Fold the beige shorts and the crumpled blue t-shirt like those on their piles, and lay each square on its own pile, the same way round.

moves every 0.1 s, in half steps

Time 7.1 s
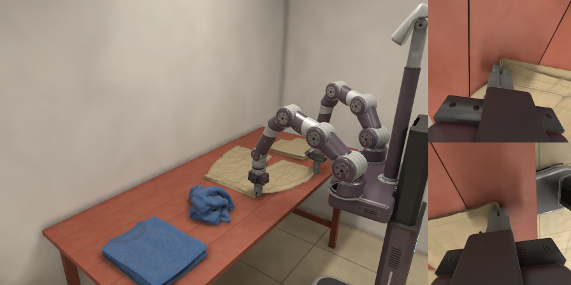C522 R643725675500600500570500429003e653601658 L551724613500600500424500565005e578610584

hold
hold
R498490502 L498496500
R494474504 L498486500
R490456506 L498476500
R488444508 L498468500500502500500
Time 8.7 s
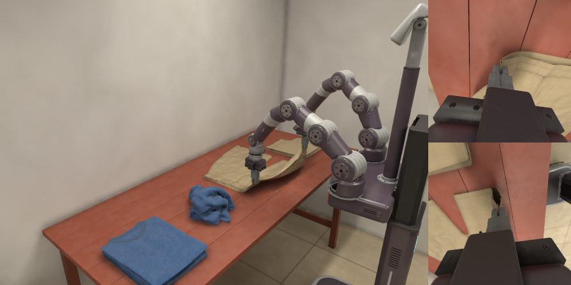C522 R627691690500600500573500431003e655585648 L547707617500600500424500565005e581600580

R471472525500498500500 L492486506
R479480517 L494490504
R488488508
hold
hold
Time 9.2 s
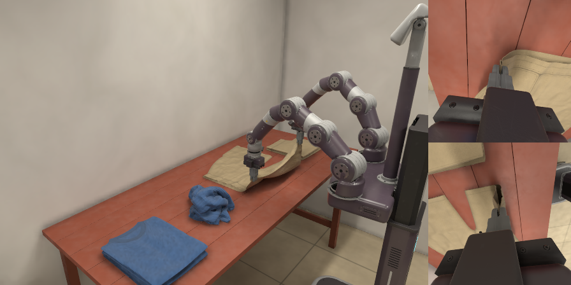C522 R622687694500600500573500432003e653586649 L546705619500600500424500565005e581600580

hold
hold
hold
hold
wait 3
B501500500
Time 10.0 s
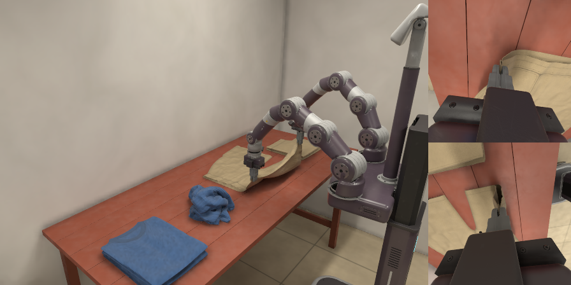C522 R622687694500600500573500432003e653586649 L546705619500600500424500565005e581600580

B507498502
B517495504
B528492506
L496502504498500500500 B538490507
B546487509
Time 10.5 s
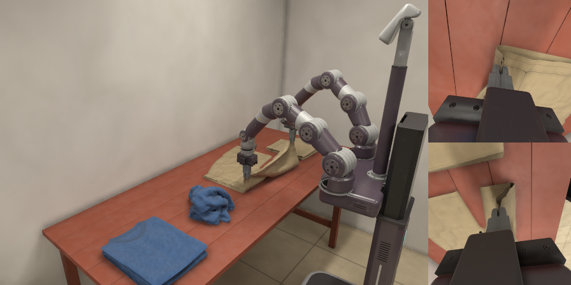C522 R610687705499600500575500433003e644586658 L536704628500600500423500564005e573601589

B552486511
B556485512
B558484512
B558484512
B557485512
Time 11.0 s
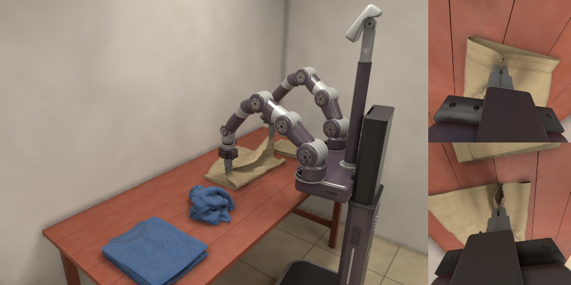C522 R583687729500600500578500437003e620586683 L513705648500600499420500560005e552600610

B553486511
B547487510
B539489509
B530492507
B521494504
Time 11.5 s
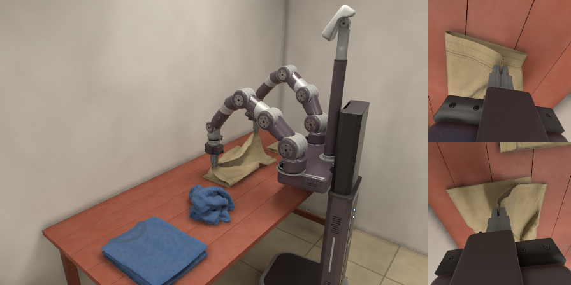C522 R564687744500600500580500439003e601586700 L496705661500600499418500558005e535600625

B510497502
hold
hold
hold
hold
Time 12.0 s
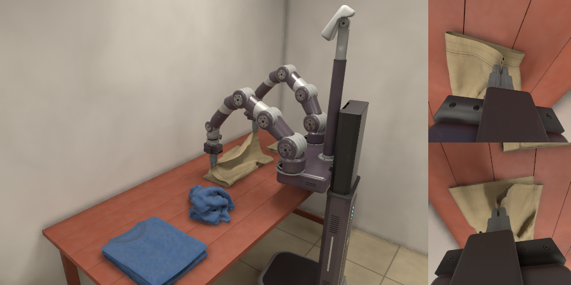C522 R563687744499600500580500440003e598586702 L495704661500600500418500558005e533600627

hold
hold
hold
hold
hold
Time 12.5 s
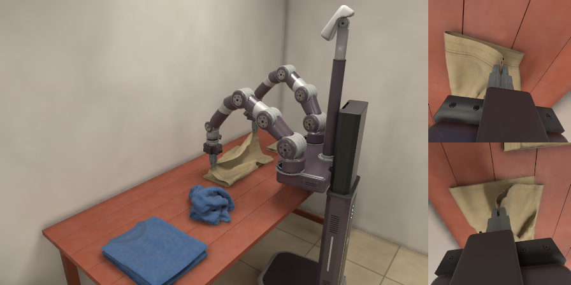C522 R563687745500600500580500440003e598586703 L495705661500600500418500557005e533600627

hold
hold
hold
R492498506 L500500498
R483502515502500502500 L500502500500502500500
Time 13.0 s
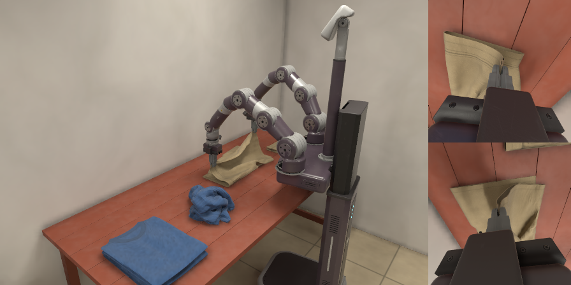C522 R561687746499600500580500440003e598587703 L495705662500600500418500558005e533601627

R473508523504500504500 L496506502500504500500
R467510529504498504500 L494508502500504500500
R465514533504498504500 L496508502500504500500
R465518533504500504500 L496510504502504500500
R465520531506500504500 L494510504502504500500
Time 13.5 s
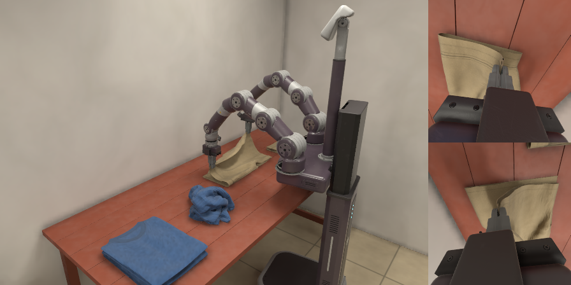C522 R552692755497600503580504440003e592594708 L493708663500600500421500561005e532603628

R465522531506498504500 L494512502500504500500
R467524529506498506500 L494512504500504500500
R471530527 L494512506
R473534525504500504500 L494514504500502500500
R475536525506498504500 L492514504
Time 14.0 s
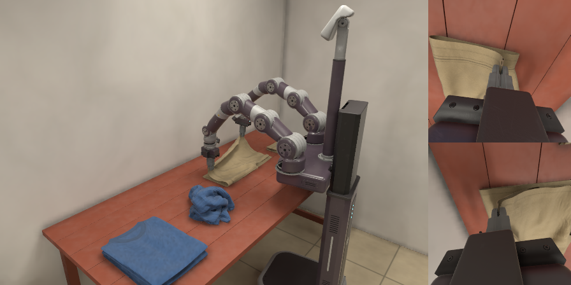C522 R543701763494600506580509441003e587606714 L491712665500600500422500563005e530608630

R477536523506498506500 L492514502500504500500
R479540519 L494514504
R483542517506500504500 L494516504
R485544515506498504500 L494518504502502502500
R487546513504498504500 L494520500
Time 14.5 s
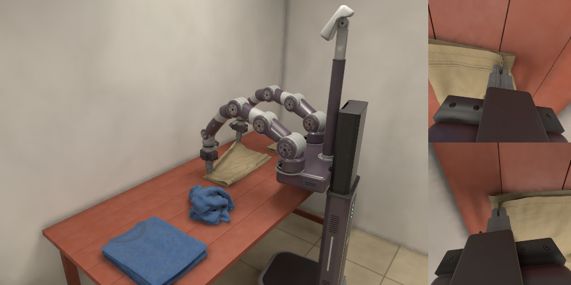C522 R538713769491599510581513443003e583618718 L489717667500600500424500565005e528613632

R488544510 L494522500
R492536506 L496518500
R496526502 L498512500
R498510500504500502500 L500504498
hold
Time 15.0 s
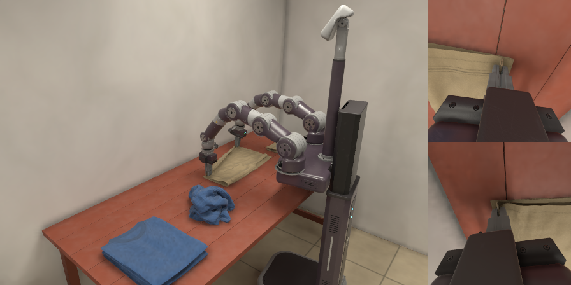C522 R536721770489599512581516443003e581626720 L488721667500600500424500565005e527617633

hold
hold
R502500500500500500521 L500500498498500500519
hold
L502498498
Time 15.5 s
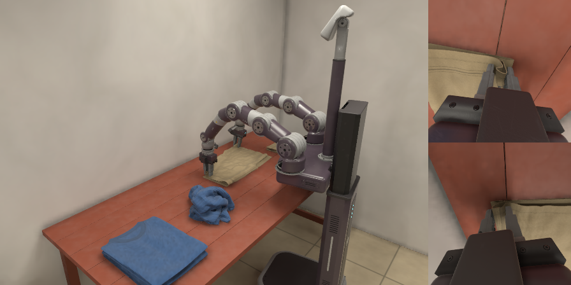C522 R536721771489599512581515443024e581626720 L488721667500600500424500565024e527617633

hold
hold
hold
R492496502504500502500 L492496504504500502500
R482494511508502506500 L485494513506500506500
R475490517510502510500 L475494521508500508500
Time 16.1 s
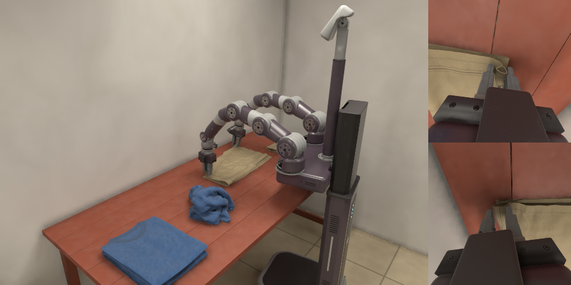C522 R533721772487598516580520443024e581626719 L486720669497600503424496565024e527617633

R469488523512500511500 L469490527508502510500
R471484521513500513500 L469484527508500512500
R479478515512500511500 L473478523511500514500
R488466504510500508500 L483468517508500510500
R494456494506500506500 L492458510506500506500
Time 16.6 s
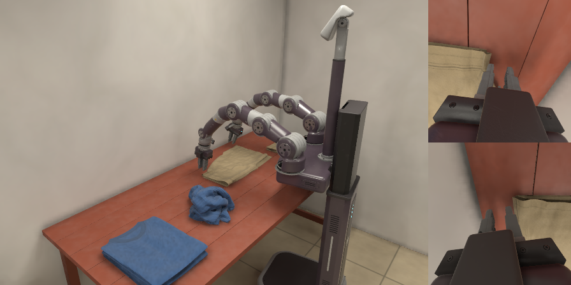C522 R527714777478594525577533446024e580624718 L479714676488599510425484564024e527617633

R498454490 L498454506504500506500
R498454490502500502500 L500454504502500504500
R496454490502500502500 L500456504502500504500
R496456490502500502500 L500458502
R498464492 L502464500502500502500
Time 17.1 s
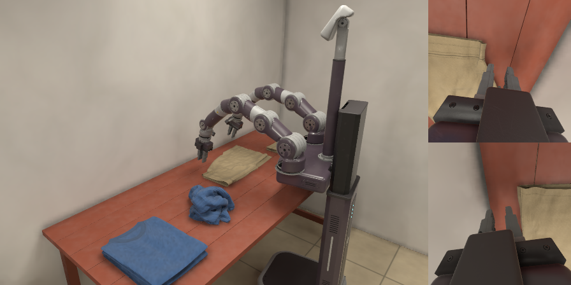C522 R526702775475593528576536447024e582614715 L478703678484598513426480564024e530609631

R500476494 L502474500
R500486496 L502486500
hold
hold
R502496492502494500540 L510496496498506500540
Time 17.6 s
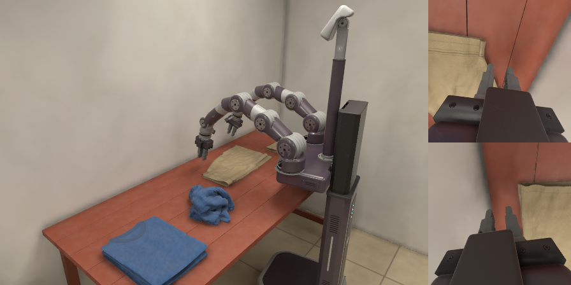C522 R526700774475593527577536447024e582612714 L479700678484598513426479564024e531606631

R499494484502488498540 L522494495498514500540
R497494474500484496540 L534492495496524498540
R497494468500480494516 L542492494494530498517
R497496468502478492500 L544494494494530498500
R495496468502478492500 L544494494494532498500
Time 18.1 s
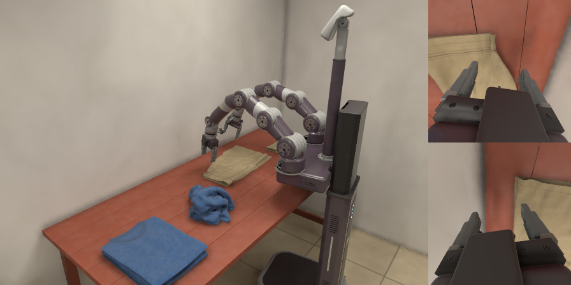C522 R524700767476594524587532462080e582610712 L489699677488599512445484582080e535602630

R495496468500478494500 L544494496494532498500
R495496468500478494500 L544494496494530498500
R495496468502478494500 L542496496494530498500
R495496468502478492500 L540496498494532498500
R495496468500478492500 L540496498492532498500
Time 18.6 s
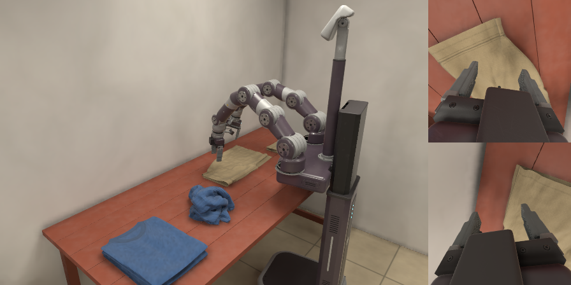C522 R522699759478595520595526482080e580607708 L500698677492599509472490595080e540597631

R495498468500476494500 L540496498492532496500
R495498470500476494500 L538498500494532496500
R495498470500478492500 L536500500494530498500
R493498470502478494500 L536498500494530498500
R493498470502478494500 L536498502496532498500
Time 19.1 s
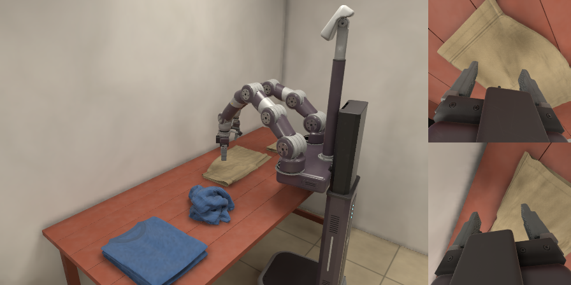C522 R520699751480597516598520504080e578606705 L511698678496600504502496600080e545595633

R493498470500482494500 L536500504496532498500
R493498470498484496500 L534500503498530498500
R493502470498482496500 L534502503498532498500
R493502470500482494500 L534504505498532500500
R493504470500484494500 L532504507500532500500
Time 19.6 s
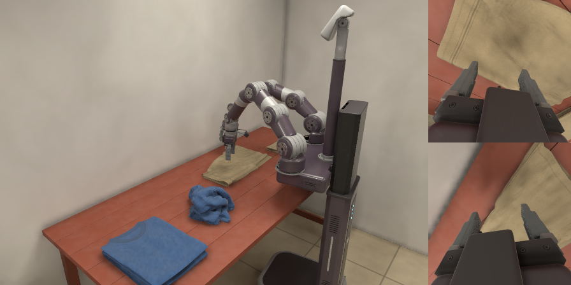C522 R518700743483598512597514521080e576606702 L520699679497600502533499594080e549594635

R493504470500484496500 L532506505500532498500
R493506472500482496500 L532508505498532498500
R493508472498482494500 L532508507498532498500
R491508470498484494500 L532510507500532498500
R491508470500484496500 L530510507500532500500
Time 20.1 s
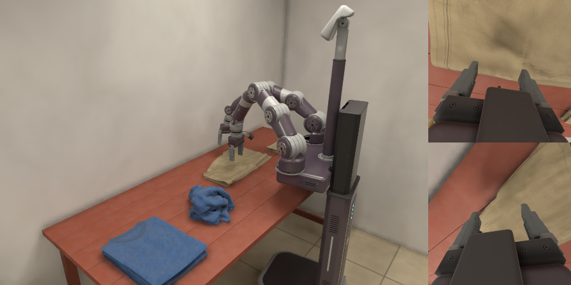C522 R515703736486599508593510536080e573608700 L529702682499600502561499580080e553595637

R491508472500482496500 L528510509498530500500
R493510472500482496500 L530512509498532498500
R491510474500484496500 L528514509500532498500
R491512472498484496500 L526514509500530500500
R493508476498486496500 L522510507500524500500
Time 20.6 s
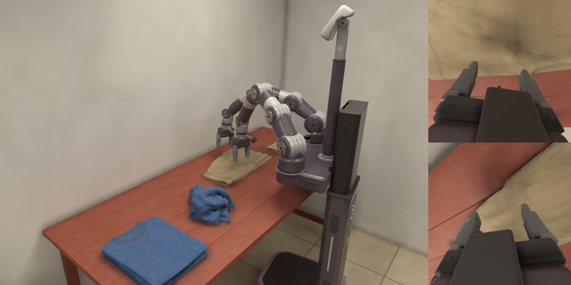C522 R513706729489599505586507551080e570611697 L536706685499600500581500558080e556597641

R495504484500492498500 L516506505500518498500
R498502492500496498500 L508504502
R500500496 L502500498500502500500
hold
hold
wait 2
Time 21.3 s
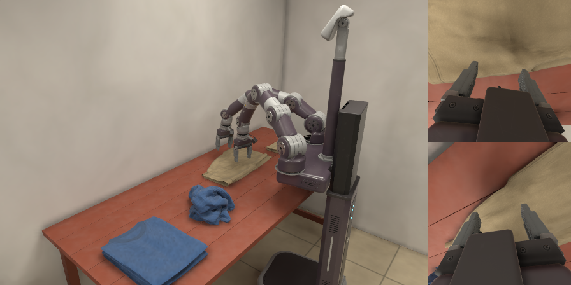C522 R512707727490599505584506553080e569612696 L538707685500600500585500553080e557598642

B499497503
B497487512
B493474525
L506498504 B490461537
B489451545
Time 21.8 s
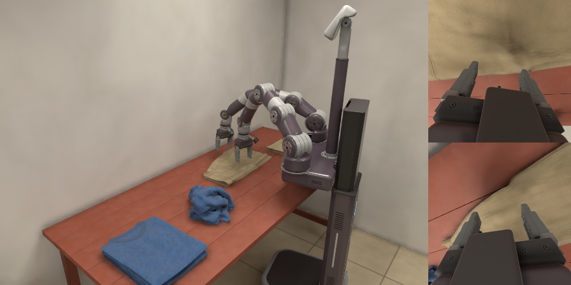C522 R511707726490599504580505559080e571612700 L540707686500600501581499559080e563598645

B488445550
B487443553
B487444552
B488450548
B490458540
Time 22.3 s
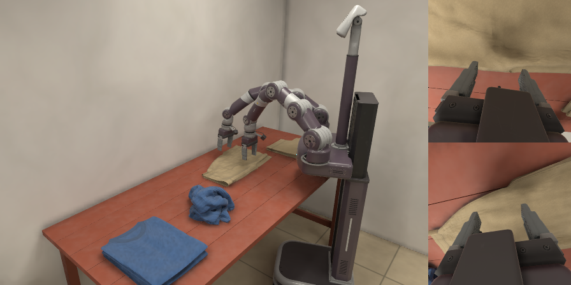C522 R513707727490599502567506574080e576612712 L549707694500600500568500574080e579598656

B493469530
B496482517
hold
hold
R502496496
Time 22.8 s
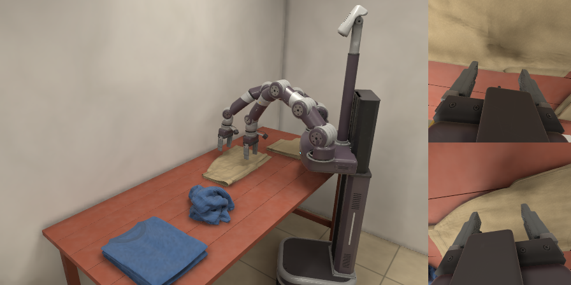C522 R512707727490599501563506578080e577612716 L550707695500600500563500578080e583598660

hold
hold
hold
hold
hold
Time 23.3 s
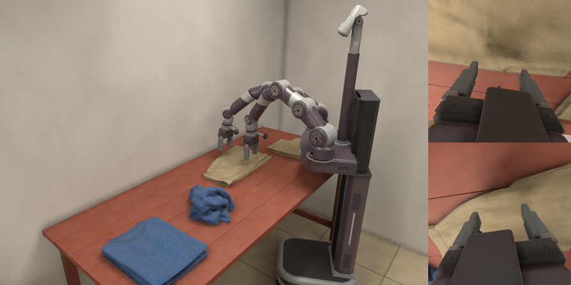C522 R513707727489599501563506577080e577612716 L551707695500600500563500577080e583598660

R502506498500500498500 L502508498
R504518500500500496500 L502518500
R504530500500500494500 L500528502
R504536500500500492500 L500536502
R504540500500502492500 L500540502
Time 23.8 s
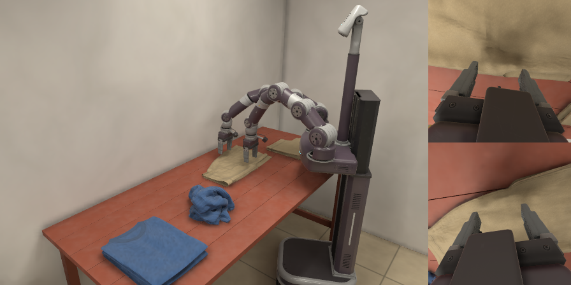C522 R513713727494600501563503577080e574618716 L550713696500600500563500577080e581603662

R504538500500502492500 L502540502
R504530498500500494500 L502530502
R502520498500500496500 L502520500500502500500
R504510498 L502510498
hold
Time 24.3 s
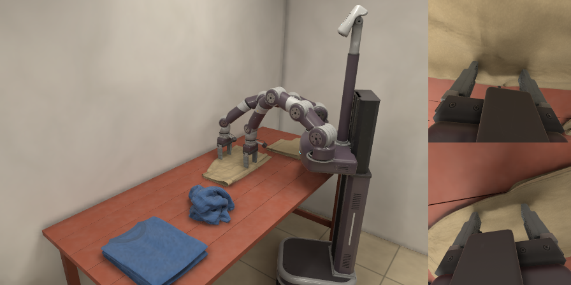C522 R514721727500600500564500577080e572626717 L550721697500600500564500577080e579608665

hold
hold
R500502498 L500502500
R500506498 L500504500
R502506498 L502506498
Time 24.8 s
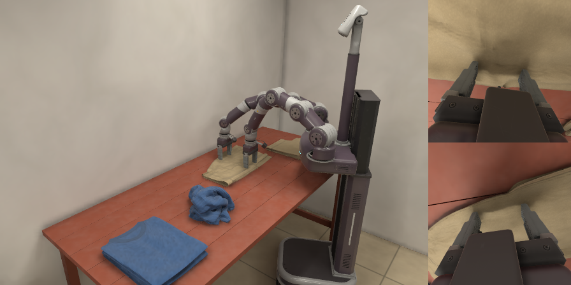C522 R513722727500600500564500577080e572627717 L550721697500600500564500577080e579609665

R502504500 L502506498
R502504500 L502504498
R502506498 L502504498
R502506498 L502506498
R502506498 L502506498
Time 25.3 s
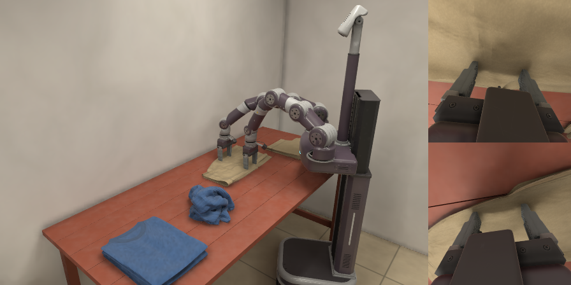C522 R513724727500600500564500577080e571628717 L550723697500600500564500577080e579610665

R502506498 L502506498
R502508498 L502506498
hold
hold
hold
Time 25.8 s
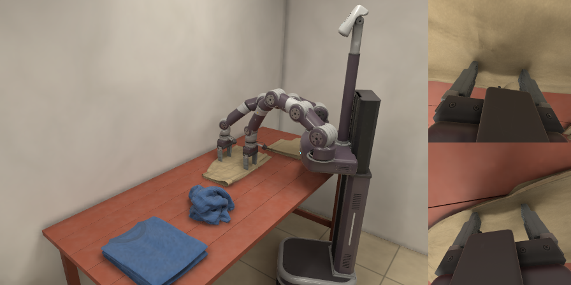C522 R513724727499600501564500577080e571629717 L550724697500600500564500577080e578611666

R502506498498500498490 L502506498500500500490
R502506498498500498490 L502506498500500500490
R502506498500500500490 L502506498500500500490
R504506498500500500490 L502506498500500500490
R504506500500500500490 L502504498500500498490
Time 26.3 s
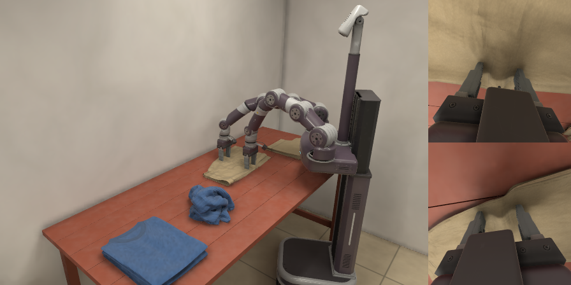C522 R513724727500600500564500577052e571629717 L550724697500600500564500577060e579611666

R504506500500500500490 L502504498500500498490
R502506498500500500490 L502506498500500500490
R502506498500500500490 L502506498500500500490
R502506500500500500490 L504506498500500500490
R502506500500500500490 L502506498500500500490
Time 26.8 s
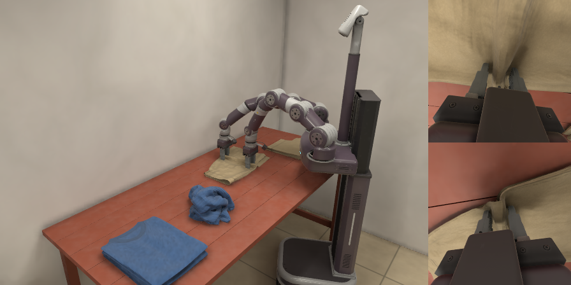C522 R513724727500600500564500577033e571629717 L550724697499600501564500577034e579611666

R502506498500500500490 L502506498500500500490
R502506498500500500490 L502506496500500498490
R502506498500500498490 L502506496500500498490
R504506498500500498490 L502506496498500500490
R502506498500500500492 L502506498498500500490
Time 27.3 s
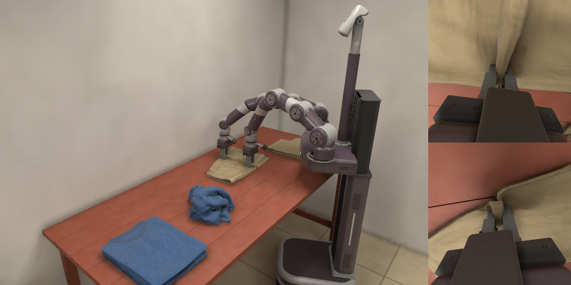C522 R513724727500600501564500577014e571629717 L550724697500600500564500577016e578611666

R502506498500500500492 L502506498500500500491
R502508498498500500493 L502506496500500500492
R502506498498500500493 L502508496500500500493
R502506498500500500494 L502508496500500500493
L502506496498500498494
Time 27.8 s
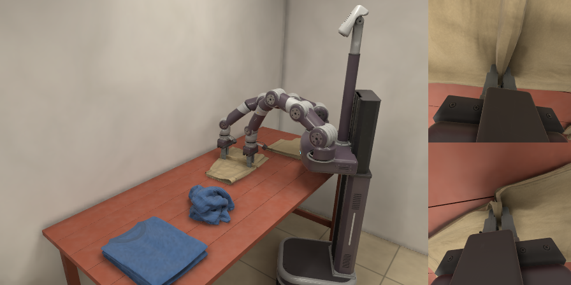C522 R514724727500600501564500577012e571629717 L550724697500600501564499577013e579611665

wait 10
R502504498
hold
R502506498
hold
hold
hold
hold
hold
hold
hold
R502500498 L502500496
R502488498e498490500 L502488496e498488502
